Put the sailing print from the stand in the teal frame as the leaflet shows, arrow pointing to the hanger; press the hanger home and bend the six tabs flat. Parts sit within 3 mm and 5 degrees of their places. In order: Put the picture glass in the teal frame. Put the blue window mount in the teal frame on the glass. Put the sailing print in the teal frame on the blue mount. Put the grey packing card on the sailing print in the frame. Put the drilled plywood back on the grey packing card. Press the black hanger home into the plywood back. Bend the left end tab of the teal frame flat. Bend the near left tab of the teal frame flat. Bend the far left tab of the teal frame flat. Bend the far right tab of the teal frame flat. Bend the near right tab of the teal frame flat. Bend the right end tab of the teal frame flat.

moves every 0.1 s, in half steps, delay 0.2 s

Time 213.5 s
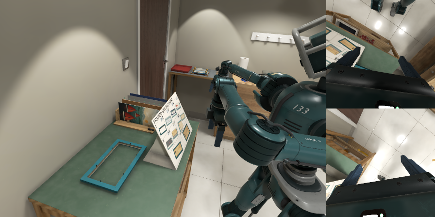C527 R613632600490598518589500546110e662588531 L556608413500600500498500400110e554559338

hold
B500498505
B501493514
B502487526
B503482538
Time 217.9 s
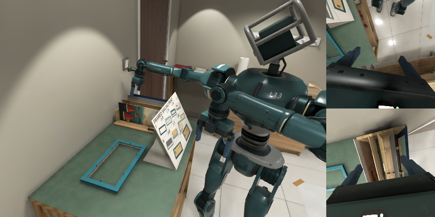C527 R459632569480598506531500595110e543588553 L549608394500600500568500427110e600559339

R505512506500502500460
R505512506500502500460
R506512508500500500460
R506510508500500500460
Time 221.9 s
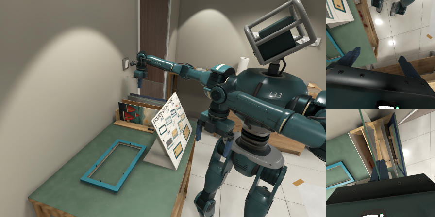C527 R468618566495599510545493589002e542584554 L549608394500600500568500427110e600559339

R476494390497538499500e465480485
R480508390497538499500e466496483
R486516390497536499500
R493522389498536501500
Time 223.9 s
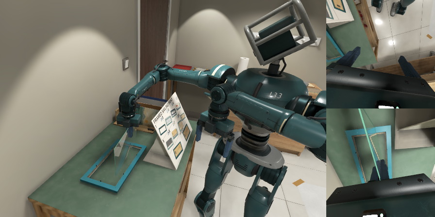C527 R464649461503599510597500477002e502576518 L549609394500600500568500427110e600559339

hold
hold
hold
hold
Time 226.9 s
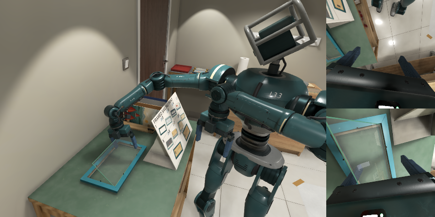C527 R459664460529596501591473468110e497584503 L549608394500600500568500427110e600559339

R488520503501500506500
R489520505503500505500
R486520504
R486522504502500504500
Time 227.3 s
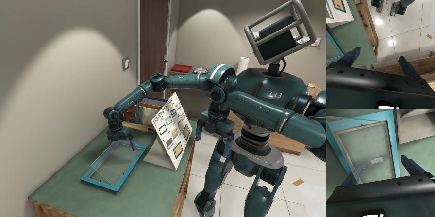C527 R456668461526597501592476468110e497586501 L549608394500600500568500427110e600559339

R485524505501500506500
R483522506
R483518506502500504500
R485510505503500505500
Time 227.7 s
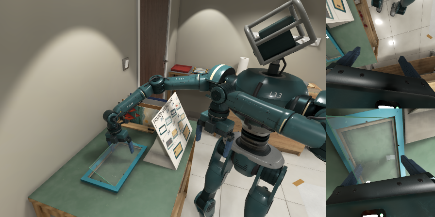C527 R454673462523597503592479468110e497588499 L549608394500600500568500427110e600559339

R485504505
R485500505
R486500504
R488500503
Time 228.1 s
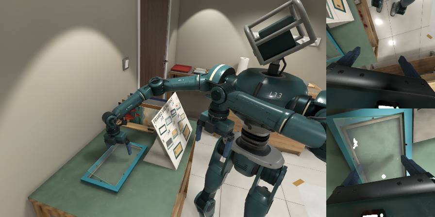C527 R450675463520598504593482468110e496590496 L549608394500600500568500427110e600559339

R490498502
R493498503
R491500504501500502500
R491504504503500505500
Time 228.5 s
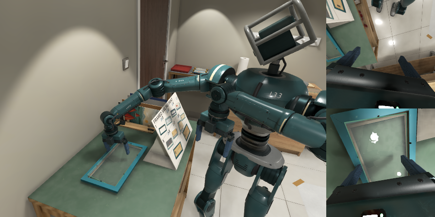C527 R448675463520598504593482468110e496590494 L549608394500600500568500427110e600559339

R488504503502500510500
hold
hold
R500502500
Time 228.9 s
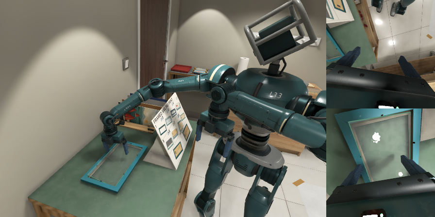C527 R446676464517598505594486468110e496590494 L549608394500600500568500427110e600559339

hold
R499500498
R495498489493502499500
R491496476482504499500
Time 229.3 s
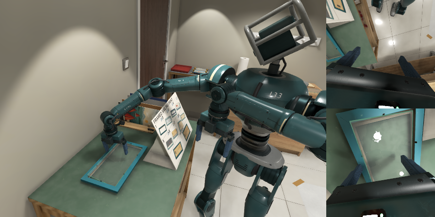C527 R445676464516599505594487468110e496590494 L549608394500600500568500427110e600559339

R487496466475504498500
R482494462471506498500
R483494459471506498500
R485496458471506500500
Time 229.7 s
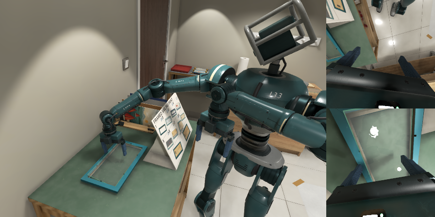C527 R444675460516598494593483467110e496592493 L549608394500600500568500427110e600559339

R490498459479504498500
R495500460488502499500
R500500471
hold
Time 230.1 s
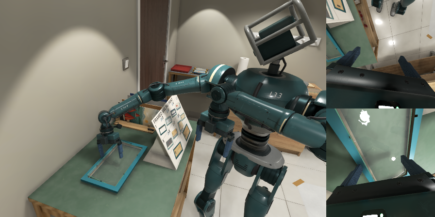C527 R441675451517595475591475468110e497595489 L549608394500600500568500427110e600559339

hold
hold
hold
hold
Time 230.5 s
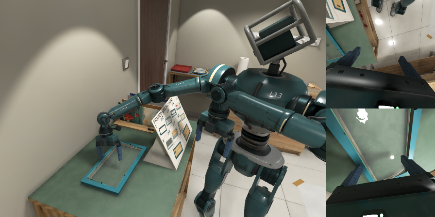C527 R441674448517595473591474468110e497595487 L549608394500600500568500427110e600559339

R501502502
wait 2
R501500502500496500500
R502500499503494501500
R501500493505496502500
R501500484506498504500
R503502483506498504500
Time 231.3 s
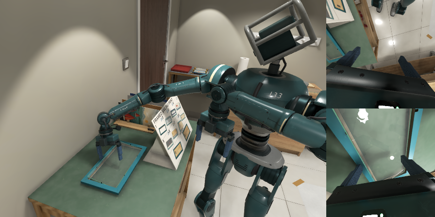C527 R441675448517595474592475470110e497595487 L549608394500600500568500427110e600559339

R506504484505498502500
R510504484
R510502484
R510500489
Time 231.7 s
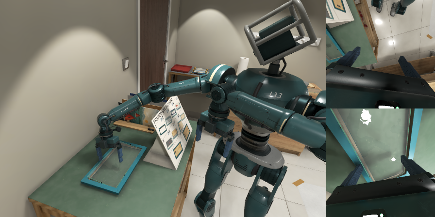C527 R442675445515596478593478471110e496595486 L549608394500600500568500427110e600559339

R506500493
R499500498
R494500501
R489500505
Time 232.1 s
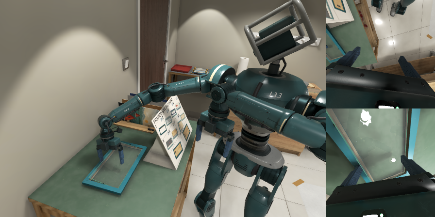C527 R443675443515596479593479471110e496594487 L549608394500600500568500427110e600559339

R485498507
R488494508
R493490508
hold
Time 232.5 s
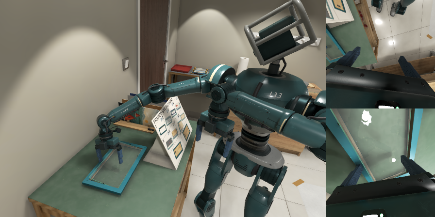C527 R441675443516596479593478471110e496595484 L549608394500600500568500427110e600559339

R499496503
hold
hold
hold
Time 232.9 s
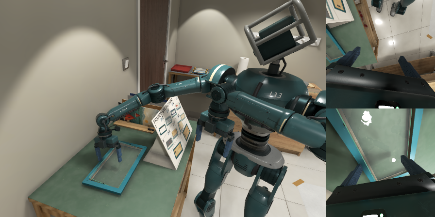C527 R440674444516596478593478471110e496594484 L549608394500600500568500427110e600559339

hold
R501502488501498502500
R501504478501496502500
R500504471501496502500
R500506471
R502506479
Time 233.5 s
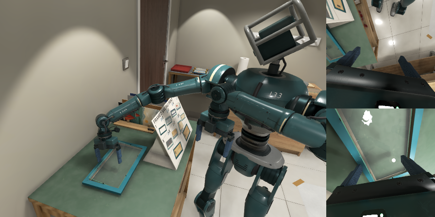C527 R441674442515597479594479472110e496595482 L549608394500600500568500427110e600559339

R504506485
R508502488
R510498489
R509494491
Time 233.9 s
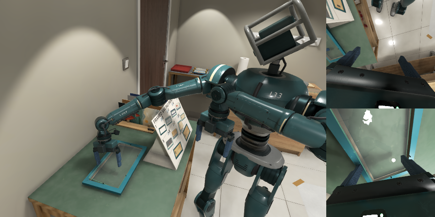C527 R441675437515597479594480473110e497596478 L549608394500600500568500427110e600559339

R507492490
R504498494
R499504498
R493506503
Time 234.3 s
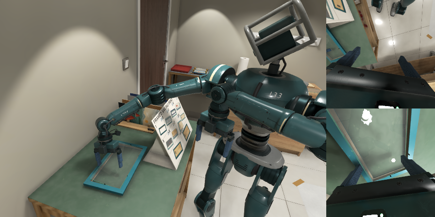C527 R443674435515597479594480472110e496595480 L549608394500600500568500427110e600559339

R485502507
R486496509
R491490509
hold
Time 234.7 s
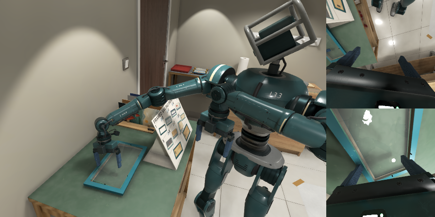C527 R441675436515597479594480473110e497596477 L549608394500600500568500427110e600559339

hold
R500500500
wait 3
R501486502506498504484
R503474503510496508500
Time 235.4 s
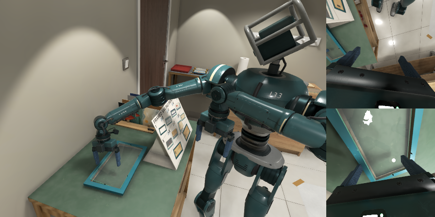C527 R440673437515597479594480473110e497595476 L549608394500600500568500427110e600559339

R506480504514496511500
R508496503515496513500
R505504502514496511500
R503504501510496508500e500486504
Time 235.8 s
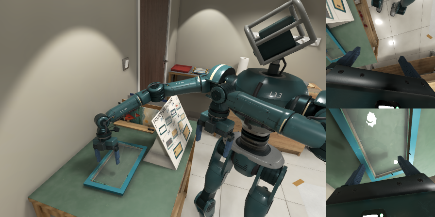C527 R441670438510598486595486473094e495591482 L549608394500600500568500427110e600559339

R503502501
hold
hold
hold
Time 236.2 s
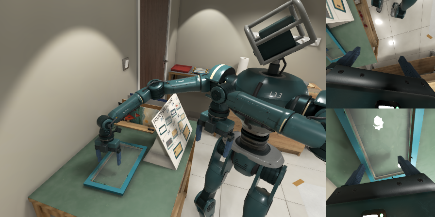C527 R441671438504600493597494475094e495588483 L549608394500600500568500427110e600559339

B501501500
B508505500
B522511500
B536518500
R497504495 B544523500
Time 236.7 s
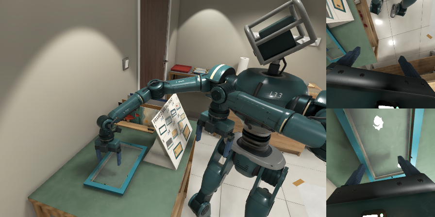C527 R441671437504600493597494475094e495589482 L549608394500600500568500427110e599559338

B543523500
B534518500
B520510500
hold
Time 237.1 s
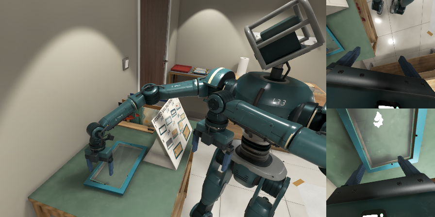C527 R435671419504600494597494475094e488589465 L542609375500600500568500427110e593559321

hold
hold
hold
hold
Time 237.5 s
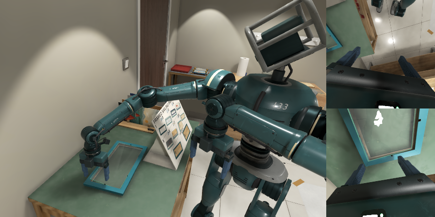C527 R433671414504600493597494475094e486589459 L540608370500600500568500427110e591559315

hold
hold
R500514500501500502500
R500530500
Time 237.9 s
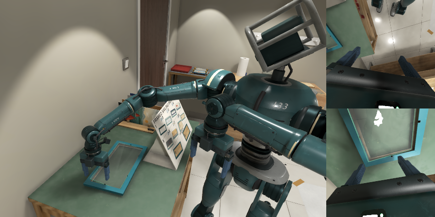C527 R433671414504600493597494475094e486589460 L540608371500600500568500427110e591559316

R503536501501502502500
R500530500
R500522500
R499514498
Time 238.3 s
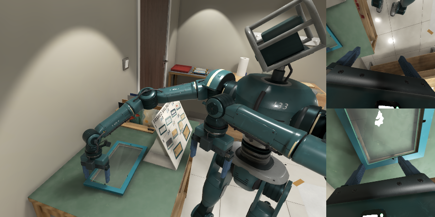C527 R433676414503600494597495475094e487591458 L540608371500600500568500427110e591559316

hold
hold
hold
R502504499500498500496
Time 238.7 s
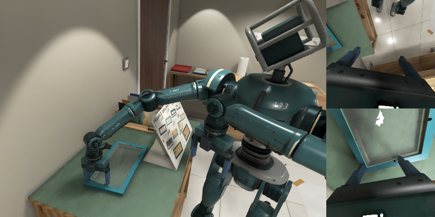C527 R433678414502600494596496474094e487593457 L541608371500600500568500427110e591559316

hold
R502504499499500498496
hold
R501504502499500498496
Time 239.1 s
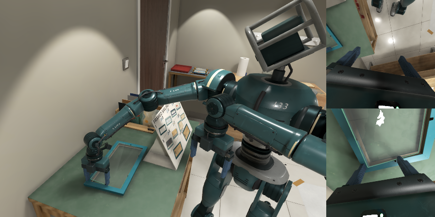C527 R433679414502600494597497475088e487593457 L540608371500600500568500427110e591559316

hold
R501504502499500498496
hold
R501504502501500497496
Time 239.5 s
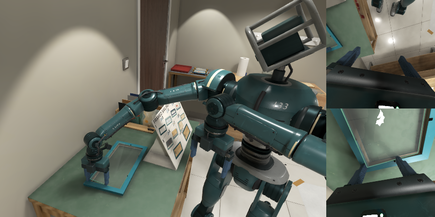C527 R433679414502600494597497475082e487593457 L541608371500600500568500427110e591559315

hold
hold
hold
hold
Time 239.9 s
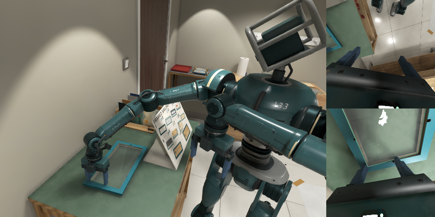C527 R433679414502600494597496475076e487593457 L541608371500600500568500427110e591559316

hold
R500504500499500498508
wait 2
R503504501
R503500501
R503494501
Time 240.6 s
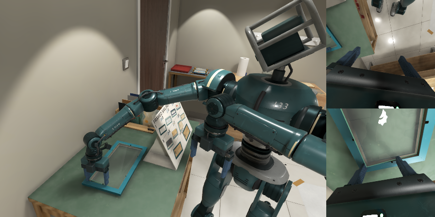C527 R433678414502600494597496474084e487593456 L540608371500600500568500427110e591559316

R502484499
R500470500
R500470500
hold
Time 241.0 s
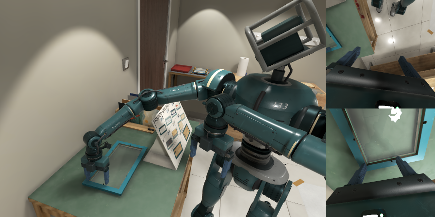C527 R433676414503600494597496475084e487592457 L540608371500600500568500427110e591559316

hold
R500500500
hold
R500482504500498500460
R501454513501496502460
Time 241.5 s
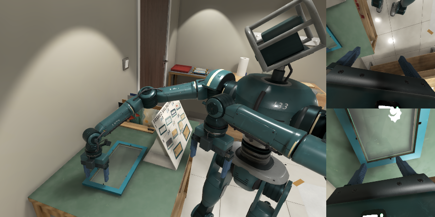C527 R433674414503600494597495475084e486590459 L540608371500600500568500427110e591559316

R506438537501490502460
R514442568503482503460
R519452593503476503460
R521462603503472503467
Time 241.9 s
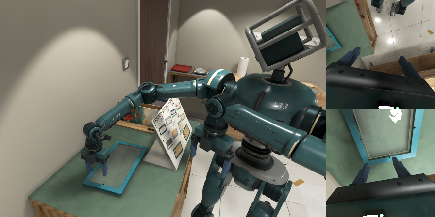C527 R434666418502600494597496478061e486585466 L540608371500600500568500427110e591559315

R520468605505470502500
R519470603506470504500
R519468603506470504500
R519466603504470505500
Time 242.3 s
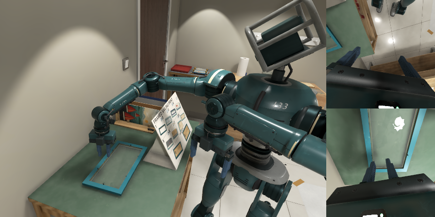C527 R438657438501600498600499497025e490579486 L540608371500600500568500427110e591559315

R522466604503472503500
R522468604506472504500
R519466603506470504500
R518466602506470504500
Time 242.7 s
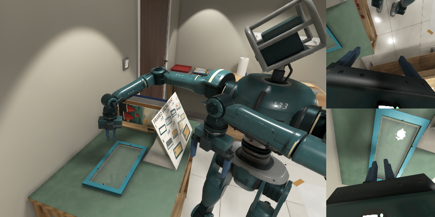C527 R442650460498600501598502518019e499576504 L540608371500600500568500427110e591559315

R519468597505472502500
R517474589503476503500
R512482565503482503500
R505492531
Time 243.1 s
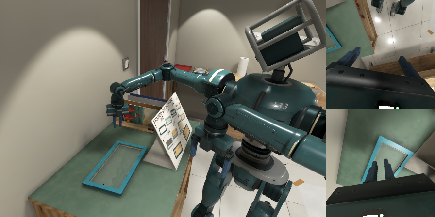C527 R446643481495600504592503539019e511574517 L540608371500600500568500427110e591559315

hold
hold
hold
hold
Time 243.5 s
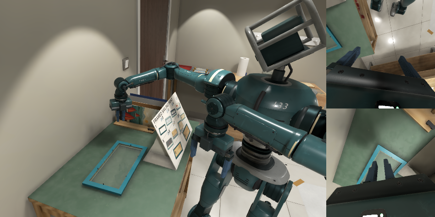C527 R447641489494600505589503546019e516574521 L540608371500600500568500427110e591559315

B499499500
B491495500
B478488499
B465481498
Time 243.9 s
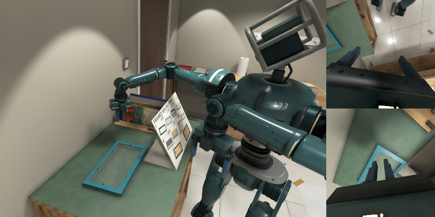C527 R447641490494600505589503546019e516574521 L540609371500600500568500427110e591559316

R503500507 B458476497
B458476497
B465480498
B479488499
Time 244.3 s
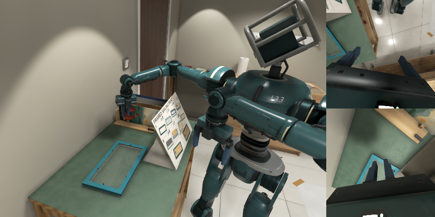C527 R453641507494600505589503545019e521574534 L545608387500600500568500426110e595559329

hold
hold
hold
hold
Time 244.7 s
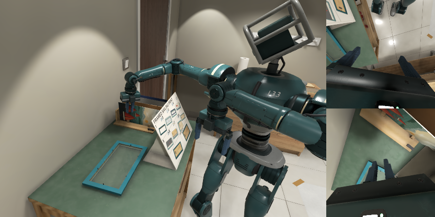C527 R456641516494600505589503545019e525574546 L548608396500600500567500426110e598559341

hold
hold
hold
hold
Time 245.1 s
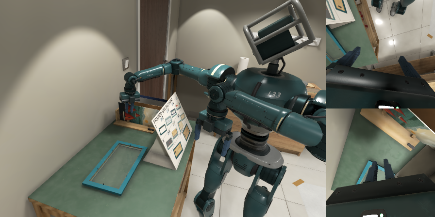C527 R456641515494600505589503545019e524574545 L548608396500600500567500426110e598559340

hold
R506492531501492502500
R511484561504482503500
R519480586504476503500
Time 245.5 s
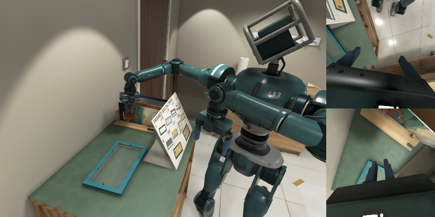C527 R456641515494600505589503546019e525574546 L548608396500600500567500426110e598559340

R520480594504472505500
R519484602506472504500
R520488603506472504500e551500524
R520492603504472505500e548506522
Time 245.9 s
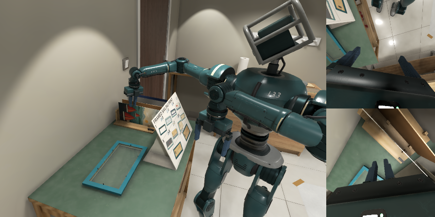C527 R460637533491599506579504561019e534573551 L548608396500600500567500426110e598559340

R520496603504470505500
R519500602506470504500
R520502603506472504500
R520502603506474504500
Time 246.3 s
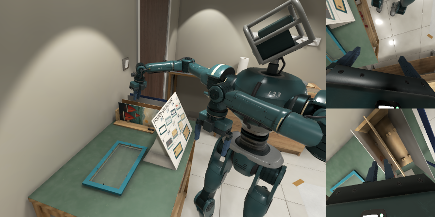C527 R464635555487599507565503576019e544573556 L548608396500600500567500426110e598559340

R520504603506474504500e521508508
R518506600506474504500e514516502
R517508596504474505500
R514510577504476505500
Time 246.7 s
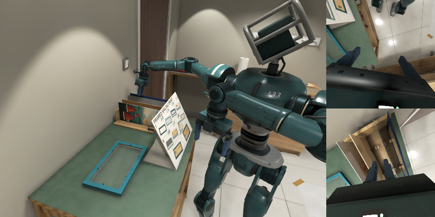C527 R468636576484598507549502587019e549573558 L548609396500600500567500426110e598559340

R510512553506478504500
R503508525
hold
hold
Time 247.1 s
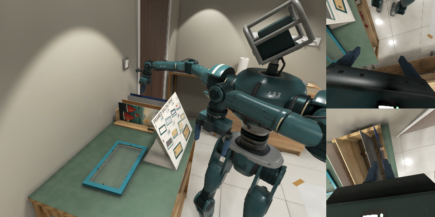C527 R471638591481598507534500594019e550576558 L548608396500600500567500426110e598559340

R500500500
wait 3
R499500498
hold
hold
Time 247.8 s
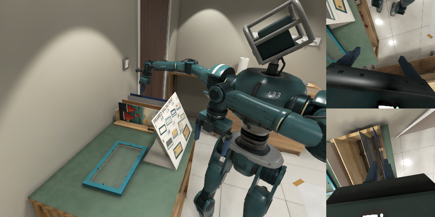C527 R471638591480598507533500594019e549576558 L548608396500600500567500426110e598559340

hold
R502518499496498491500
R502538499494498483500
R500560500494498483500
